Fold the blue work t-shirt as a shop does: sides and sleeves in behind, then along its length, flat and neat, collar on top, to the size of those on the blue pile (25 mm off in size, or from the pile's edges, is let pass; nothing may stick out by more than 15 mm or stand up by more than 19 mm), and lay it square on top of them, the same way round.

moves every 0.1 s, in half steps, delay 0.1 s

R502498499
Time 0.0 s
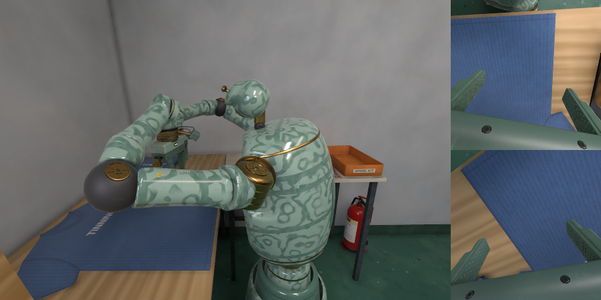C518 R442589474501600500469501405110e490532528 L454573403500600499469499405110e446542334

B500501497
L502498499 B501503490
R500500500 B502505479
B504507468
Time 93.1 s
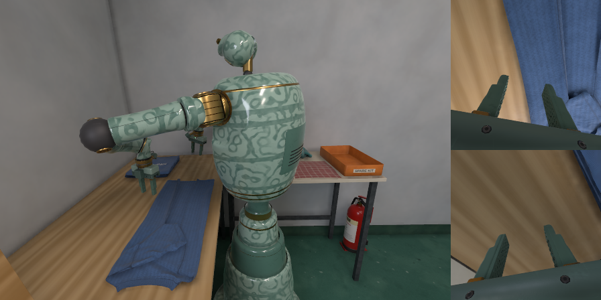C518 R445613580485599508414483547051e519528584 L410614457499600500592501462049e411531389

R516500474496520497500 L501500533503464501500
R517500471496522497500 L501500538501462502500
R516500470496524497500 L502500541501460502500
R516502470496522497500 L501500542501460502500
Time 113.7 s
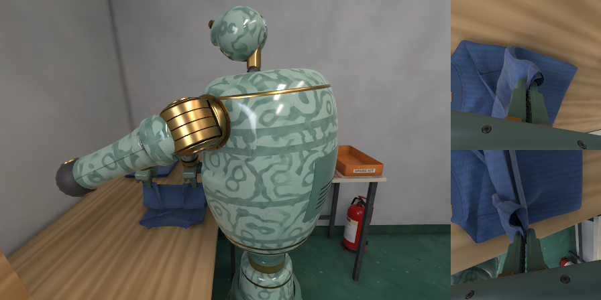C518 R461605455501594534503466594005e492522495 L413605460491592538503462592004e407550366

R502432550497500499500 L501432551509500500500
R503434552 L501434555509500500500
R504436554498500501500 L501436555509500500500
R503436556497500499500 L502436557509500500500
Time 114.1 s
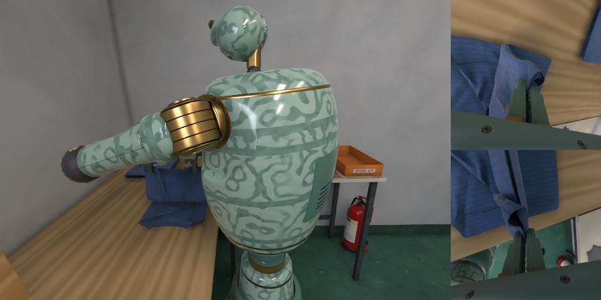C518 R461591465501595532503468595005e500512503 L413591470491590543503457590004e407545374

R502438559497500499500 L502436559509500500500
R503442561497502499500 L503440561509500500500
R503446561 L504444563509500500500
R504446563498500501500 L502446564513500500500
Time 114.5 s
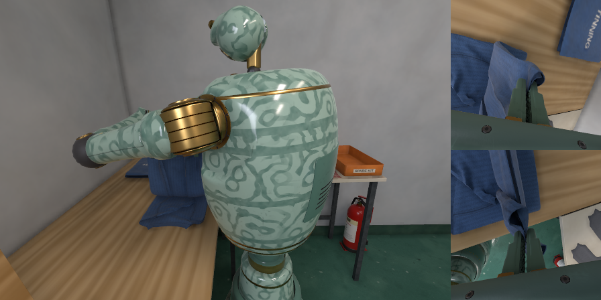C518 R462578478501595530503470595005e510503510 L413578483491587548503452588004e409539384

R503444565498500501500 L501444564516500501500
R502444568498500501500 L502444568518500500500
R503444570497500499500 L501444571520500499500
R504450572 L501448573521500501500
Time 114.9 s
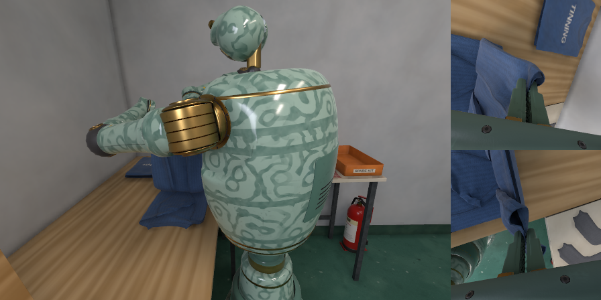C518 R462567491501596528503472596005e521497515 L414567496492582556503444583004e413535394

R504454572498500501500 L501454573521500501500
R502466572498500501500 L502464572521500501500
R503476574 L501476575521498501500
R503498579 L501498580522498500500
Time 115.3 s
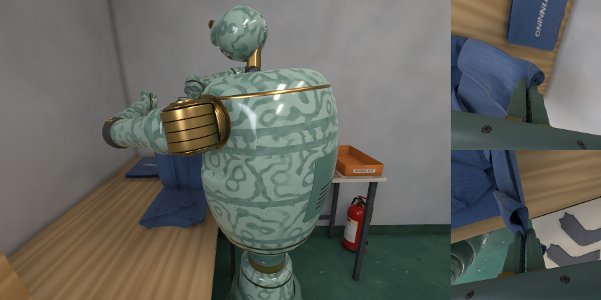C518 R463558507500597526503474597005e530493517 L414557512492574567502433575004e419533403

R502518581 L500518580522500500500
R502540572 L501542569523500502500
R502552555 L502554553523500502500
R503556528 L500558527519498502500
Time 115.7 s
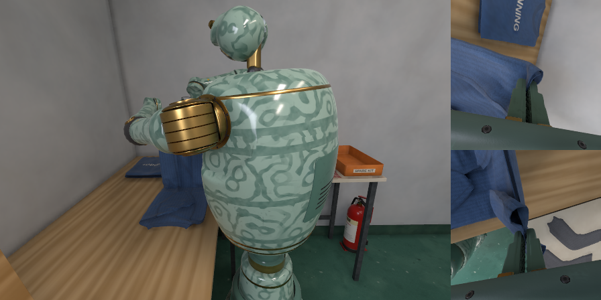C518 R463561523501597526503474597005e534496520 L415560528493564577502423564004e430535414

R500552504 L498554505512498501500
R500542491 L499544494507500501500
R499528489 L500530491
R499514494 L499516494502500499500
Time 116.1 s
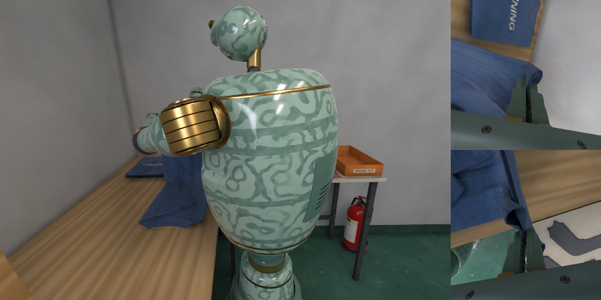C518 R463572526501597526503474597005e533502521 L415571531492556582502417556004e433544414

R501504497 L501506497
hold
hold
hold
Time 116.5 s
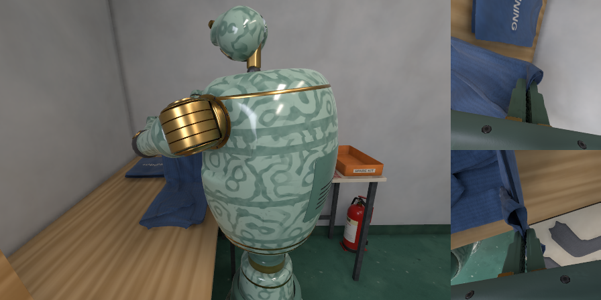C518 R463574526501597526503474596005e533503522 L415574530492556583502417556004e433545413

hold
hold
hold
hold
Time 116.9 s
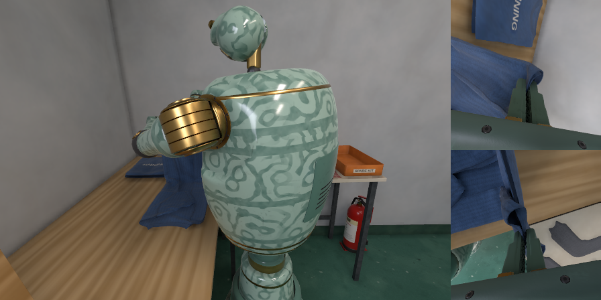C518 R463574526501597526503474596005e533503522 L415574530492556583502417556004e433545413

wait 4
R500500491 L500500491
R500502482 L500500482498500501500
R500504469502500499500 L498504470496500500500
R499506458 L499506458493500499500
R498510447502500499500 L500510446489500501500
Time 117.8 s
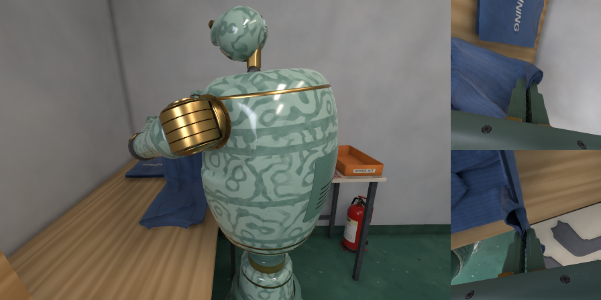C518 R463574522501596527503473596005e532503521 L415574527492557582502418557004e430547410

R499514440504500500500 L499514440487500500500
R500518437 L499518438488500499500
R499520440503500501500 L500520437488500499500
R498522441502500499500 L501522439487500500500
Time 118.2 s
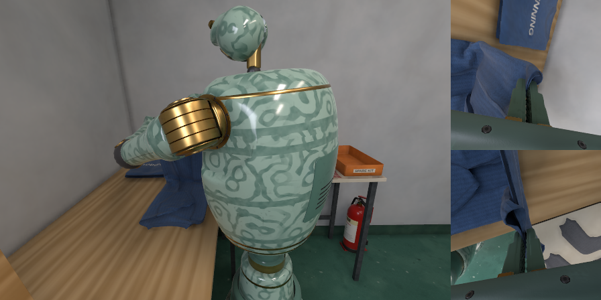C518 R463577511501596529503471596005e527503520 L414577516492563577502423563004e422550400

R498524443504500498500 L500524442487500500500
R499526445 L499528445487500500500
R500530446503500501500 L498530445487500500500
R501534448503500501500 L499534449487502500500
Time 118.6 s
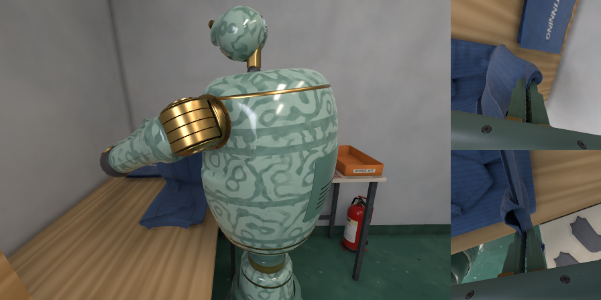C518 R462582499501595531503469595005e520506517 L414582504491570571502429570004e417552392

R500538451 L500538451487500500500
R499542453502500499500 L500542451487500500500
R499544453504500498500 L498544452487500500500
R499544453 L499546453487500500500
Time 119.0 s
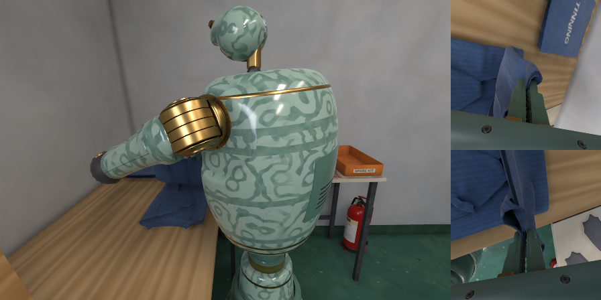C518 R462590488501595533503467594005e513510514 L414590493491576565502435576004e414554385

R499546453503500501500 L499546453487500500500
R499546453503500501500 L499546453487500500500
R499546453503500501500 L499544453487500500500
R499544453 L501544453487500500500
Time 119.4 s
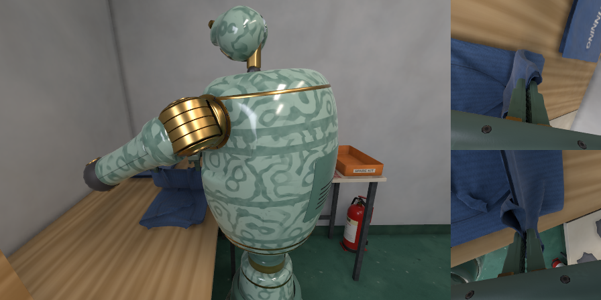C518 R462600479501594535503465594005e505517509 L413600484491581557502443582004e413556379

R499544453 L500544451489500501500
R499542453502500499500 L499542453489500501500
R499542453 L499544453489500501500
R499544453 L499542453489500501500
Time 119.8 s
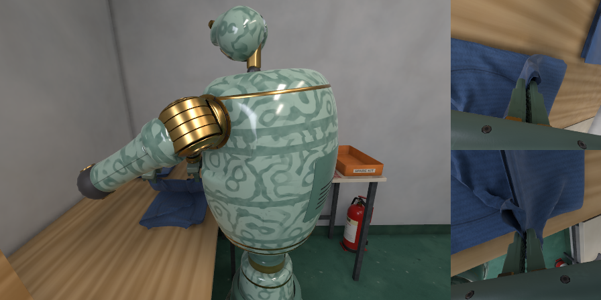C518 R461609469501593536503464593005e498524502 L413609474491586551503449586004e413559373

R499544453501500502500 L499542453491500500500
R499542453 L501542453488500499500
R499542453 L500542451488500499500
R499542453 L500542451491500500500
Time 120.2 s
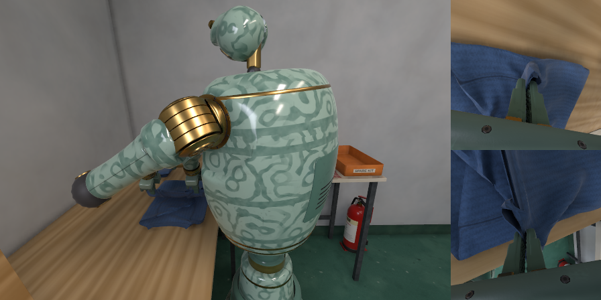C518 R461618459501593537503463593005e492532494 L413618464491589544503456590004e413561367

R499540453500500500500 L499540453494500501500
R499534458 L499534458494500501500
R498528465 L500528464494500501500
R498520474 L500522473496500500500
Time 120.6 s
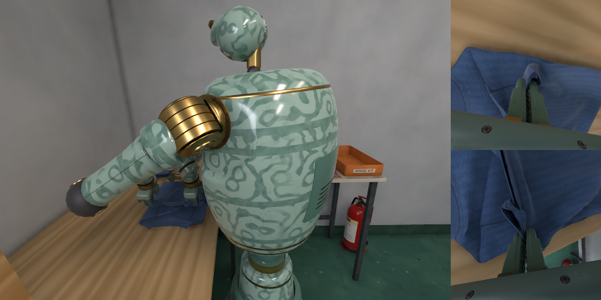C518 R461627450502593537503463593005e489539486 L412627455491591540503460592004e413563361

R500514482 L500514482497500499500
R502506490
L501500497
hold
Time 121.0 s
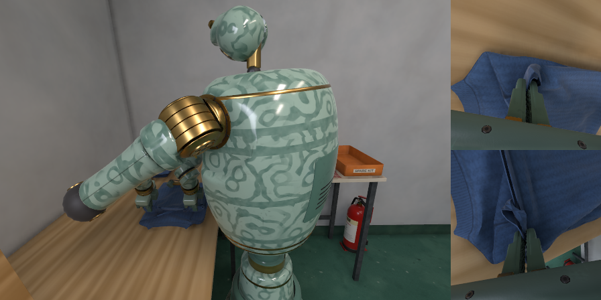C518 R461630446501593537503463593005e488542482 L412630451491592538503462593004e413564358

hold
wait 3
R501500497504500500500 L501500497503500501500
R500502496509500500500 L500502496507500501500
R501502493511500499500 L498504492511500499500
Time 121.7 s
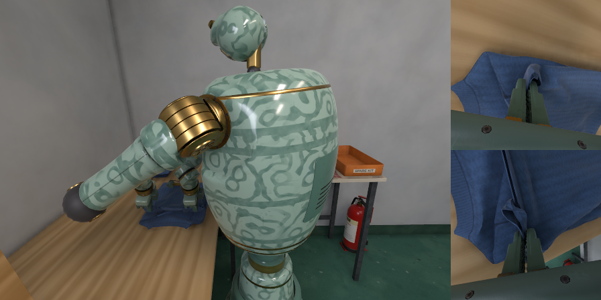C518 R461630446501592539503461592005e487542482 L412630451491592539503461592004e413564358

R502502490515500499500 L497502490513500500500
R502504490515500499500 L496502488515500499500
R501504488515500499500 L496502488516500501500
R500502491513500500500 L498502492513500500500
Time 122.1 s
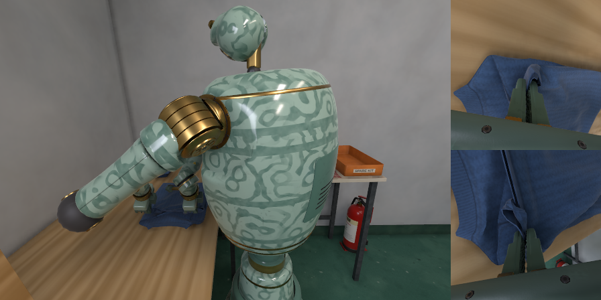C518 R461631444502588548503452588005e484543475 L412631449491587548502452588004e415566352

R501500493510500502500 L499502494509500500500
R501498497504500500500 L498500496
R502500499502500499500
hold
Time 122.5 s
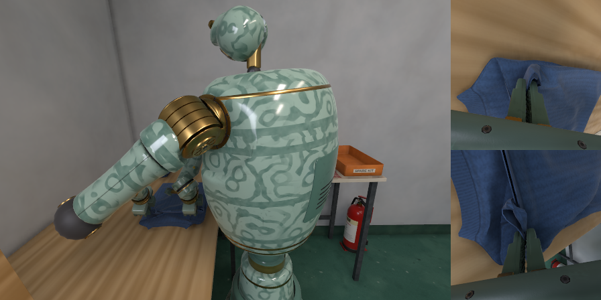C518 R461631443502585553503447585005e483543469 L411631448491584553502447585004e416567347

hold
R500498500
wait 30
R501498497497500499517 L501498497498500501519
R501496493494500501500 L502496495496500500500
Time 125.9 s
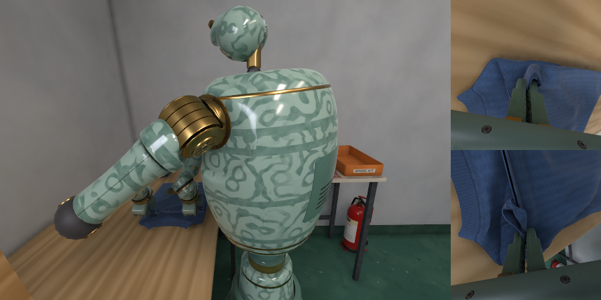C518 R461631443502585553503447585005e483543469 L411631448491585553502447585004e416567347

R501496493492500502500 L501496493493500499500
R501496493491500500500 L501496493491500500500
R501496493491500500500 L501496493491500500500
R501496493491500500500 L501496493492500502500
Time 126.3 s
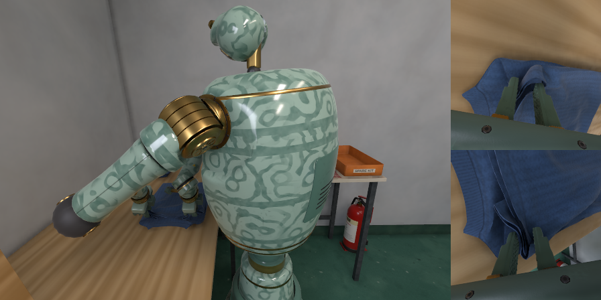C518 R461631441502587549503451587022e483543471 L411631446491587549502451587023e415566348

R500498491494500501500 L500498491492500502500
R500500491494500501500 L500498491491500500500
R500502487489500501500 L500500487488500499500
R500502482484500499500 L500500482484500499500
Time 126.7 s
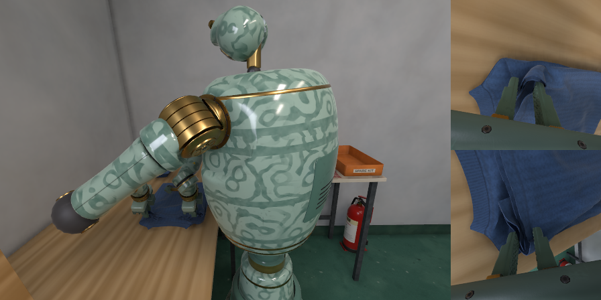C518 R461630440501590544503456590022e484543473 L411630445491590544503457590023e414564349

R501500475478500500500 L501500475480500501500
R501500470476500501500 L499498471478500500500
R501498466479500502500 L502498468478500500500
R499496467480500501503 L501494466480498501503
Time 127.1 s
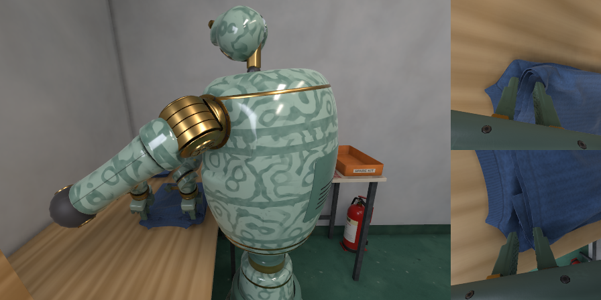C518 R461631435501595531503469595022e486545478 L411631440491594531503469595023e412561351

R499492471483500502500 L499492471482500500500
R499490480485500501503 L499490480485500501503e488478512
R501488488489500501500e510508515 L502488490489500501500
R501486497493500499504 L501484497493500499503
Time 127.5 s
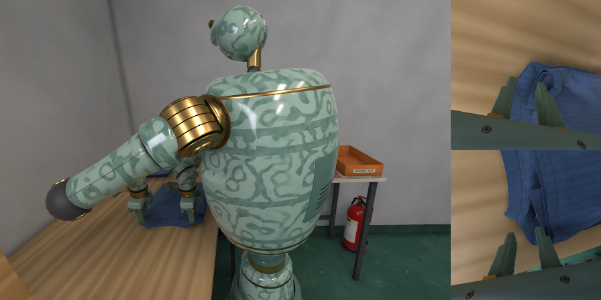C518 R460629429500598519503481598028e488547480 L411629434490598519503481598029e410558352

R502482499496500500500 L503482501495500498500
R501478502496500500503 L501478502496500500504
R501476502496500500500 L501476502496500500500
R500472504496500500504 L500472504496500500503
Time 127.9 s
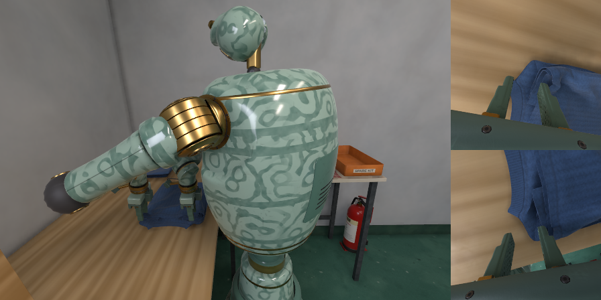C518 R461626429501599514503486599035e489546483 L411626434490598515503486599036e408555354

R500468504496500500500 L501468506496500500500
R501466506496500500503 L502466508496500500503
R504464507496500500500 L502464508496500500500
R503462510496500500500 L503462510496500500500
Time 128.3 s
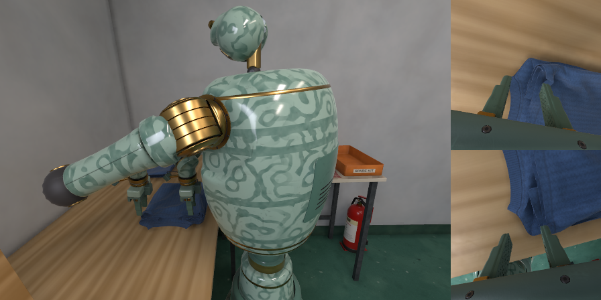C518 R460620430500599511503489599042e490543487 L411620435490599511503489599042e407552357

R501464511496500500500 L503464510496500500500
R500468509496500500503 L501468511496500500504
R501476506 L500476509
R503484505 L501482506
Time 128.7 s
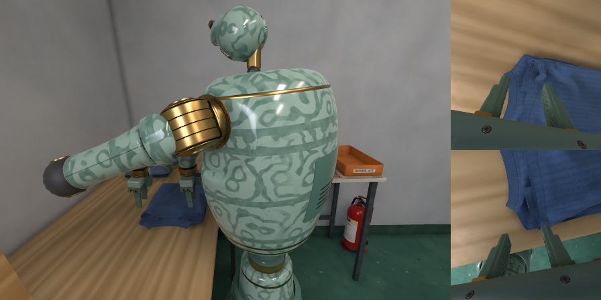C518 R460612432500600507503493600045e492539491 L411612437490599508503492600046e406548360

R502492504
hold
hold
hold
hold
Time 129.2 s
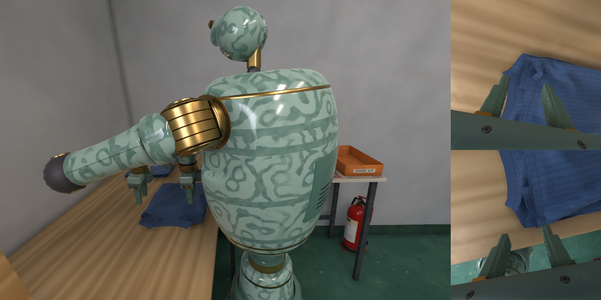C518 R461610433500600507503493600045e492537492 L411610438490599508503492600046e405546361

B501499499
B504498497
B507495494
B511493490
B515490487
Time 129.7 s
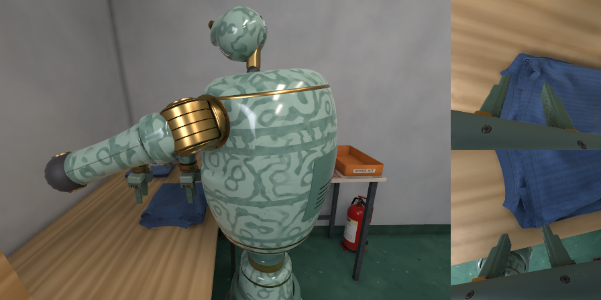C518 R460610435500600507504493600045e492537494 L411610440490599508504492600046e404546364

B519488484
B522486482
B524485479
B525483478
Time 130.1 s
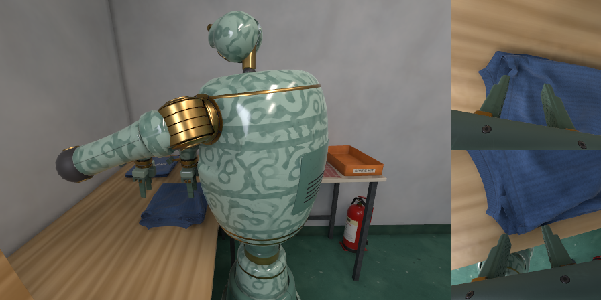C518 R460610446501600507508493599045e494537504 L410610454490599508509492599046e400546378

B526482477
B527482477
B527482476
B526483477
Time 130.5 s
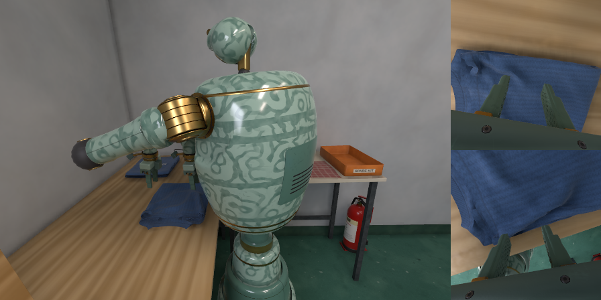C518 R460610463501600507515493599045e498537518 L411610474491599509515492599046e396546398

B525484479
B523485480
B521486482
B518488485
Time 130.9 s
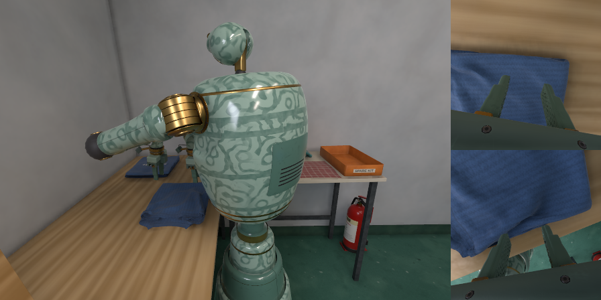C518 R460610479502600507521493597045e502537532 L412610493492599509521493597046e393546419

B514491488
B510493491
B507496494
hold
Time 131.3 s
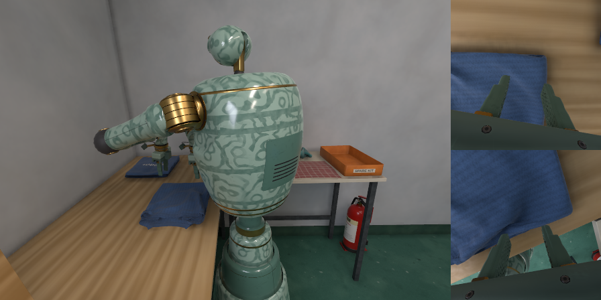C518 R461610489502600507525493597045e505537540 L414610505492599510525493597046e392546431

hold
hold
hold
hold
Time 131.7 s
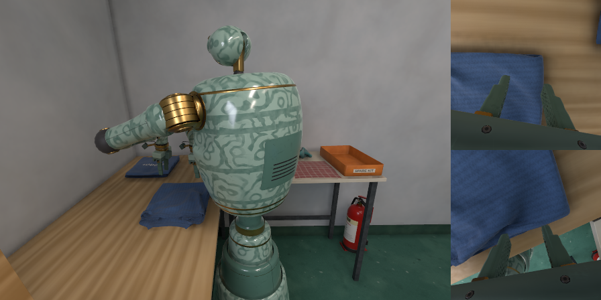C518 R461610490502600507525493596045e505537541 L414610506492599510525492596046e391546432

hold
hold
hold
hold
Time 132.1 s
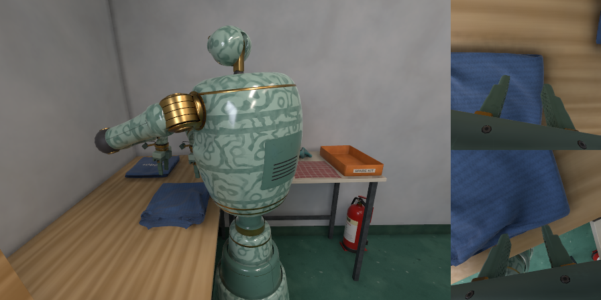C518 R461610490502600507525493596045e505537541 L414610506492599510525492596046e391546432

R504500494496496500500
R508502485489490496500
R513504476482486495500e507506505
R517502467475480495500e511506508
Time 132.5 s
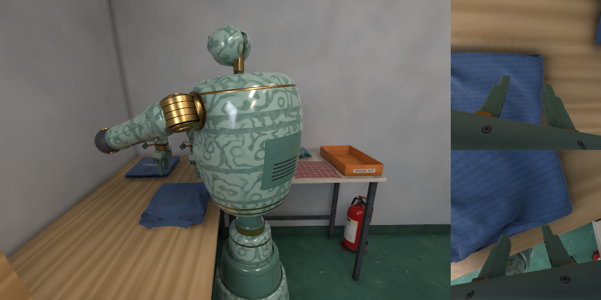C518 R462610488503600504522496597045e506538541 L414610506492599510525492596046e391546432

R523500457469474495500e517508512
R525496447461470497500e522514514
R525490438453468499500e525516514
R524480430446468504500e528518515
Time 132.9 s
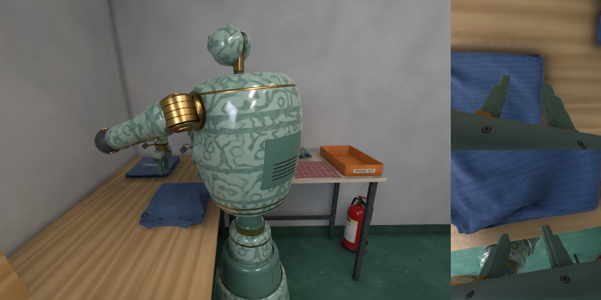C518 R466611480507598483505517598045e509540543 L414610506492599510525492596046e391546432

R519468426439468512500e533520517
R514456424434472519500e537520520
R504442427431478527500e541524520
R492428435428486535500e546526520
